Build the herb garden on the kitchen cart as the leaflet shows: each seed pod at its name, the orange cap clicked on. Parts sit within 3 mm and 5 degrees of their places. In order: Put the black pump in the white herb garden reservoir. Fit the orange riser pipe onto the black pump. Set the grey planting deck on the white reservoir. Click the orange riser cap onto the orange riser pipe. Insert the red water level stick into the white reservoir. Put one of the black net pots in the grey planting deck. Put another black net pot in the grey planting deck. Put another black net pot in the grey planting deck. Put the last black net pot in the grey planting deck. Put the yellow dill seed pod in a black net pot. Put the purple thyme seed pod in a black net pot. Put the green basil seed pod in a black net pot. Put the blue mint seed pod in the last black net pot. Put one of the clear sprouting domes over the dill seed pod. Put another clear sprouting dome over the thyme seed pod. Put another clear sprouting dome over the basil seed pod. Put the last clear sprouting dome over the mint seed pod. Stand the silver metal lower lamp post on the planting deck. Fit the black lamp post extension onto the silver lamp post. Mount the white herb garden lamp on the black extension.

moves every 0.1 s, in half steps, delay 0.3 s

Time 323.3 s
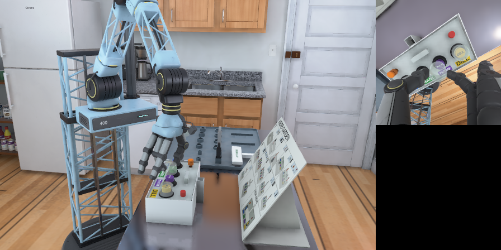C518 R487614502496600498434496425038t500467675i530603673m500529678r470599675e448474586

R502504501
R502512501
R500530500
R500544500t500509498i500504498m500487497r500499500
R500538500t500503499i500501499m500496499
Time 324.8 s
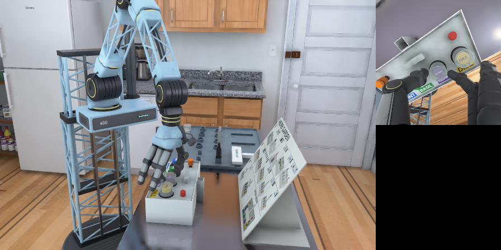C518 R487623501496600497434496425047t500463676i530607671m500533678r470602673e451477582

R502460501t500499500i500509492m500502500r500505496
R503450517t500498500i500508493
R503458537
R503474567r500505496
R507482592r500504496
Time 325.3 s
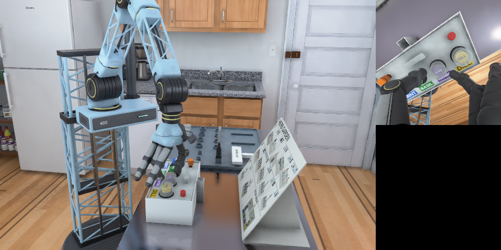C518 R487619501496600497434496425054t500460676i530621660m500537678r470616664e450475584

R509490610
R511494614r500504497
R508500615r500503497
R509502613r500504496
R508504615r500502498
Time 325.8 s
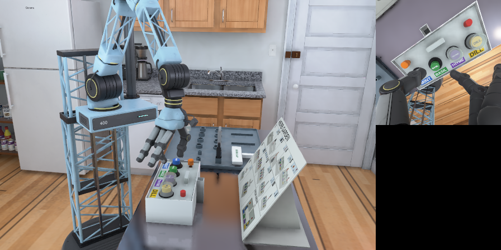C518 R488612520497600497433495426057t500459675i530624657m500539678r470621660e445467597

R509506613r500501499
R508508615
R509508613
R506508614
R507508612
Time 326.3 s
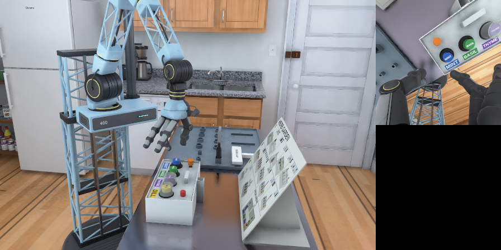C518 R491613549496600497433495426057t500459675i530624657m500539678r470625657e440460613

R507510612
R508512615
R508512615
R506512614
R506514614
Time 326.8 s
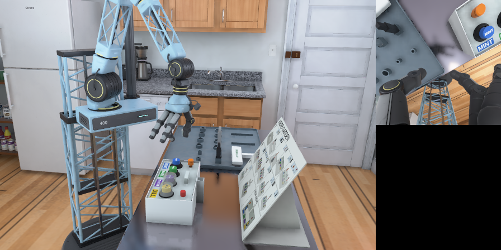C518 R493615579496600496433495426057t500459675i530624657m500539678r470625657e435457624

R506514614
R506514614
R506516614
R508518615
R506518614
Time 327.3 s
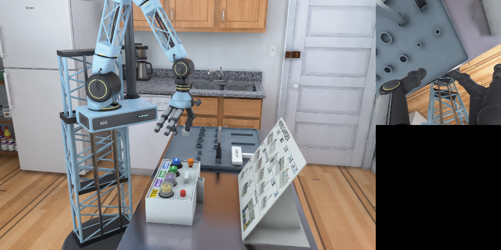C518 R495618609496600496433494426057t500459675i530624657m500539678r470625657e433455633

R506520614
R506522614
R506524614503498500500
R507524612
R507528609
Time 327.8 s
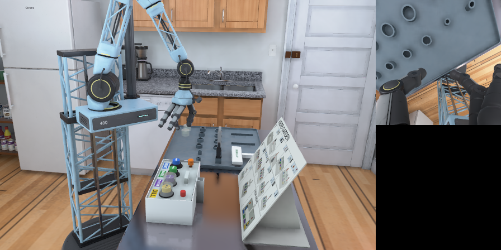C518 R497623638496600496433494426057t500459675i530624657m500539678r470625657e437456642

R508534605
R505538585
R502536558
R503524530
hold
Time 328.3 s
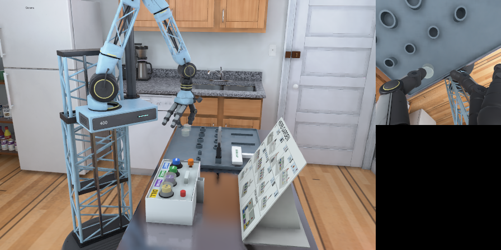C518 R499630667496600496434494425057t500459675i530624657m500539678r470625657e446460653

hold
hold
R500500500501500498500
hold
R498502499t500502500m500498500
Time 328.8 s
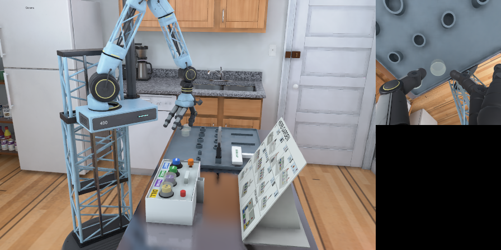C518 R499635675497600496434495425057t500459675i530624657m500539678r470625657e452463658

R498512499i500499501m500496500r500499501
R500520500t500500501i500501500m500500501r500500501
R500524500t500501500m500499500
R501522498
R498518499
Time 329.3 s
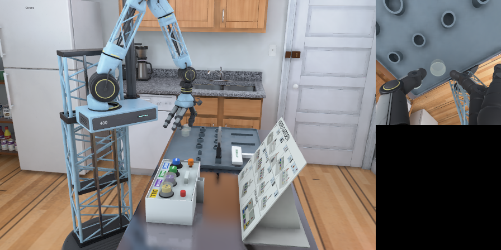C518 R499636675497600497434496425055t500459675i530625657m500537678r470625657e453463659

R500512500t500503500m500497500
R500508500t500506500m500494500r500501499
Rt500509500m500491500
Rt500506500m500495500
Rt500505500m500495500
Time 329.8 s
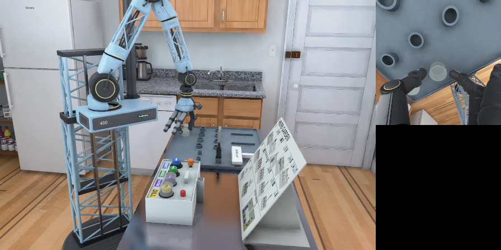C518 R499642675497600497434496425053t500460676i530624658m500536678r470623658e457466661

Rt500502500i500500499m500495499
Rt500506499i500497502m500488497r500498501
Rt500510497i500493506m500482494r500494505
Rt500511497i500493506r500491507
R500498500t500513497i500494505m500482495r500493505
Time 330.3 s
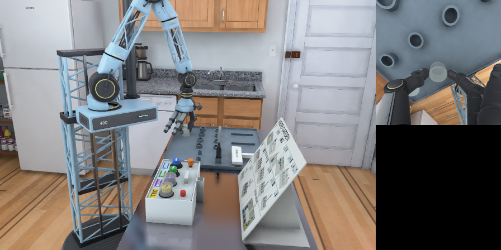C518 R499642674497600497434496425041t500466676i530624658m500530678r470623659e458466661

R500492500i500494504r500495504
R498484496r500498501
R497476488i500497502
R496468468
R496462438r500496502
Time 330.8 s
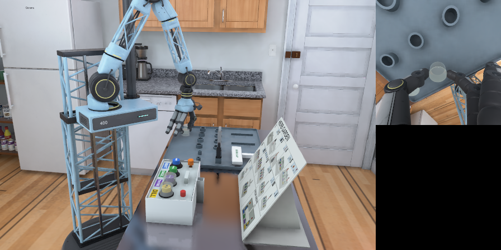C518 R499642674497600497434496425038t500467676i530611668m500529678r470608670e457466661

R493458411r500494504
R491462397
R492466392r500495503
R493470391r500499500
R494470389
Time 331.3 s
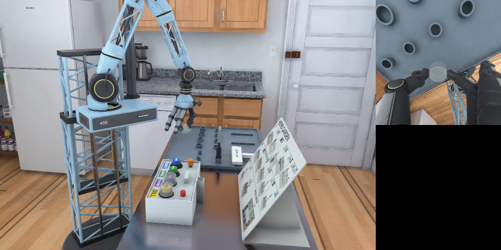C518 R498633663497600497434496425038t500468676i530605672m500529678r470605671e449461652

R494472389r500499500
R494476389r500497501
R494478389
R494478389r500496502
R493478388r500496502
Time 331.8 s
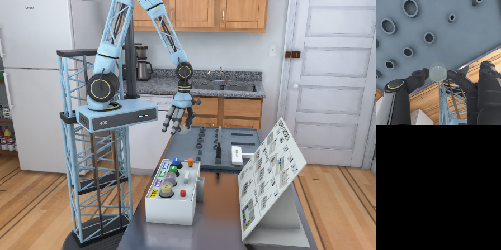C518 R496625635497600498434497425038t500468676i530605672m500529678r470602673e438456639

R493478388
R493480388
R495482388
R495482388
R494482386
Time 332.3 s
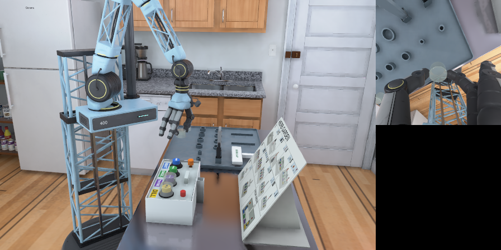C518 R494619606497600498434497425038t500468676i530606672m500529678r470596676e433455631

R494484386
R494486386
R495486388
R493488388
R494490386
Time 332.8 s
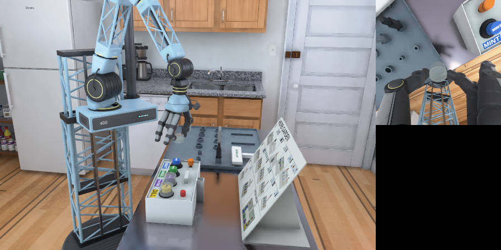C518 R492615577497600498434497425038t500468676i530606672m500529678r470595676e435457623

R494492386
R494492386
R493496388
R494502389
R494510399497502500500
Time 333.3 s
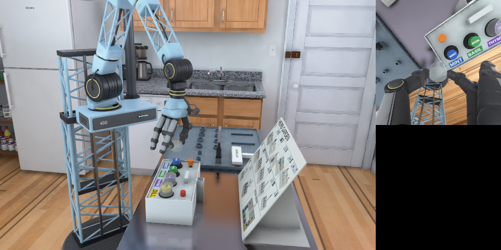C518 R491612547497600498434497425038t500468676i530606672m500529678r470595676e440460611

R495518425
R497520453
R498512479498500499500
hold
hold
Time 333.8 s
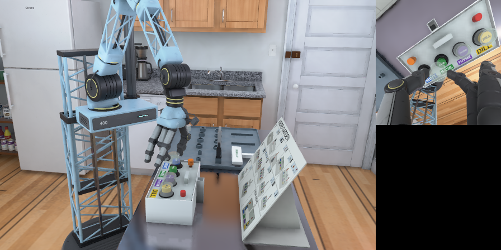C518 R489613521496600498434496425038t500468676i530606672m500529678r470595676e446467597

hold
R500506503
R500512503501500498500
R499530502
R498544499501500498500t500509498i500502499m500486496r500499500
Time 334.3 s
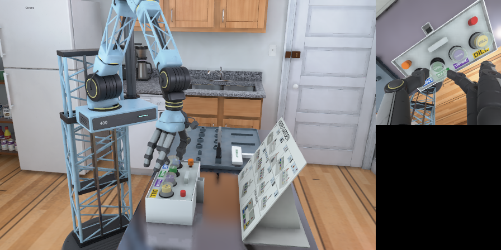C518 R489615518497600497434496425038t500468676i530606672m500529678r470595676e447468595

R500536500t500503499i500501500m500495499
R500518500t500499500m500501500r500501500
Rr500501500
Rt500499500
Rt500499500m500501500
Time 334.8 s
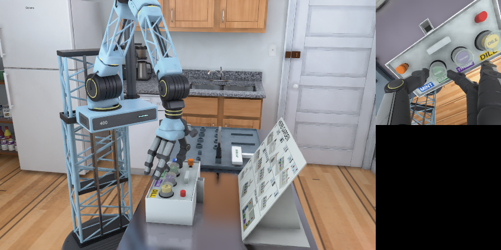C518 R489622519498600499434497425039t500467676i530607671m500529678r470594676e449471591

Rt500497500m500503500
Rt500493500i500507496m500507500r500509495
Rt500494500i500508495r500517490
Rt500497500i500514490m500504500r500517490
R500498500i500514489m500501500r500516489
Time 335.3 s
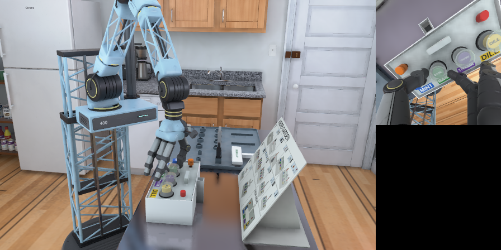C518 R489623519498600498434497425045t500465676i530605672m500533678r470596676e449471591

R500480500i500510492r500514490
R502458501t500499500i500507494m500501500r500511491
R503452517t500498500m500502500
R503460540r500503497
R505474571
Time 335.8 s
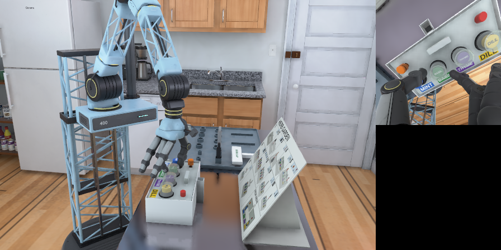C518 R489620519498600498434497425054t500461676i530622660m500537678r470620661e449471592

R506482596
R507492612
R508496615
R508500615
R508502615
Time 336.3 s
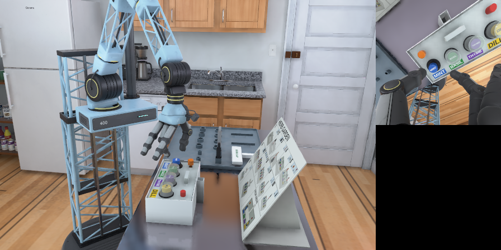C518 R490612535498600498433497425057t500459676i530624657m500539678r470624657e443464603

R510504616500500500500
R510506616
R508506618
R508508615
R508508615
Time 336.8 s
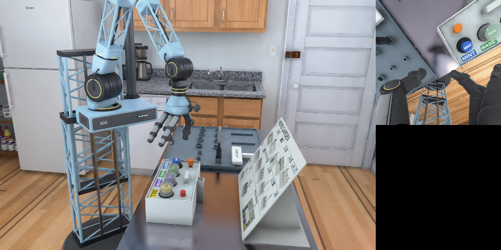C518 R493613565498600497433496425057t500459676i530624657m500539678r470624657e437458618

R508510615
R508510618
R507510616
R507512616502498501500
R508514615
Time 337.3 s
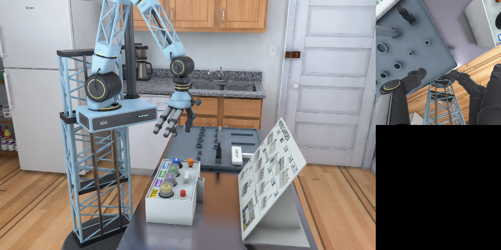C518 R495615595498600496433496426057t500459676i530624657m500539678r470624657e432455629

R507514616
R507514616
R507514616
R508516615
R508518615
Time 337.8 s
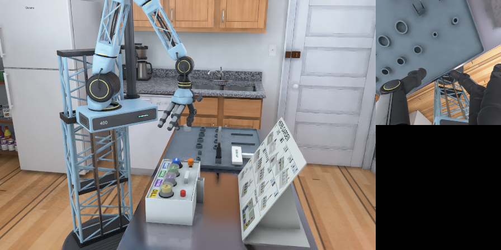C518 R497618625497600496434495425057t500459676i530624657m500539678r470624657e432455637

R507518616
R507520616
R508522615
R508524615
R506524614
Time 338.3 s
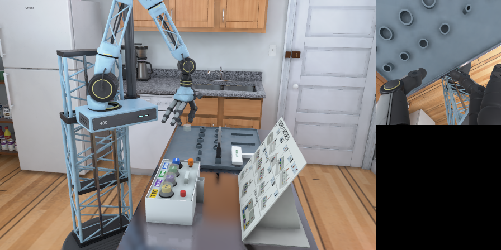C518 R499622655498600496434495425057t500459676i530624657m500539678r470624657e437456645

R506528611
R507532606502500501500
R506536586
R505536561e529524551
R502524531e514516535
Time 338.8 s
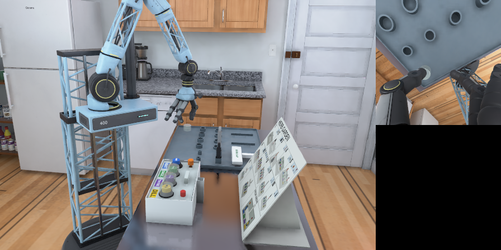C518 R501629684498600496434495425057t500459676i530624657m500539678r470624657e447461658

Re505506514
R500500500
R500500497503500500500
hold
hold
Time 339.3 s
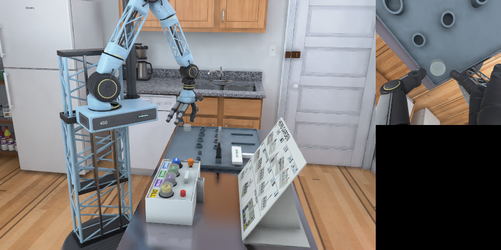C518 R502635696497600496434495425057t500459676i530624657m500539678r470624657e453466669

hold
hold
R501508498t500501500m500499500
R501518498t500504500i500499501m500494499r500498502e509510519
R500526500t500501500i500500499m500498500r500501500e511512525
R499526502t500503499m500496499r500500501e512512524
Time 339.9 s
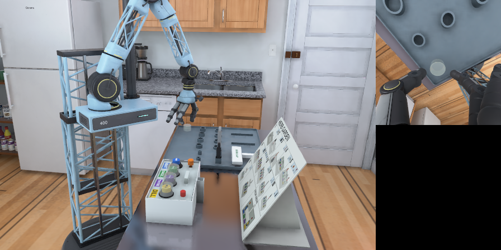C518 R502635695497600497434496425057t500459676i530624657m500539678r470624657e453466668

R498518499t500500499i500501498m500501500r500501499
R500512497t500502500i500503497m500499500
R500508500t500504500m500496500
R500506500t500508500e499504512
Rt500504500m500496500
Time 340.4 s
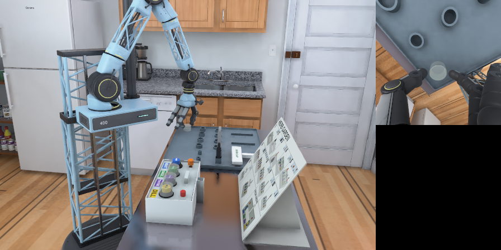C518 R502641695497600497434496425050t500462675i530620661m500535678r470624657e456469673

Rt500504500m500496500
Rt500499500m500500501
Rt500504500i500504497m500494499r500503497
Rt500508498i500499500m500487496r500499501
Rt500511497i500495504m500482494r500495504
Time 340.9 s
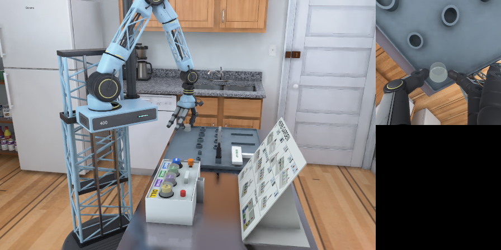C518 R502642695497600497434496425042t500467675i530620661m500532678r470621661e457469675

Rt500511497i500492506m500484495r500493506
R500494500t500512497i500492506m500483495r500492506
R498486499i500492506r500493505
R497478490i500492505r500495503
R496472475i500492505
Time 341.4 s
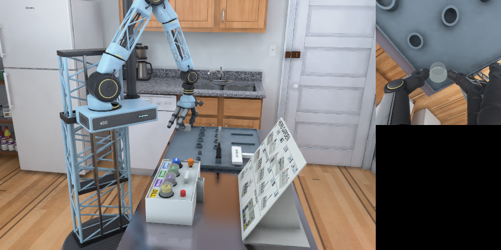C518 R502642695497600497434496425038t500468675i530617664m500530677r470616664e457469675

R497464443i500493504r500501499
R495458415i500493504
R492458395
R492464395i500495503
R493474408
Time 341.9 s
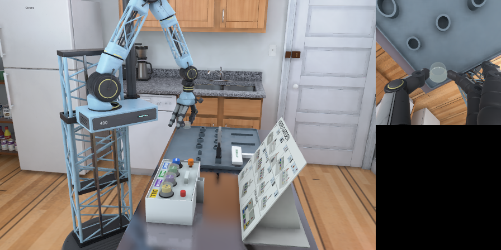C518 R501636690497600497434496425038t500468675i530605671m500530677r470603673e452465669

R495480422
R496482428e481488459
R494480416
R493478398
R494476389
